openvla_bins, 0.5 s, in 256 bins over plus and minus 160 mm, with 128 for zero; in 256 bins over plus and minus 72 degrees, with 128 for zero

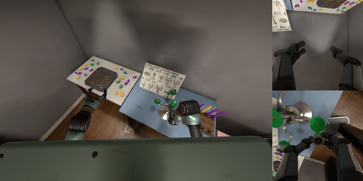R 249 198 649, -4 49 87, -3 87 -49, 19, tips 0 -18 144, 12 17 146, -12 18 146. L -252 -2 602, 6 -68 73, -98 -18 -9, 68, tips 0 43 146, 12 -41 147, -12 -42 147. Base. Camera 1683, 0 -54 -84

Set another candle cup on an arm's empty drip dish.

144 132 134 128 128 128 8 128 128 128 128 128 128 128 128 128 128 128 128 128 128 128 137 128 128 128 128 128 128 128 128 128 128 128 128
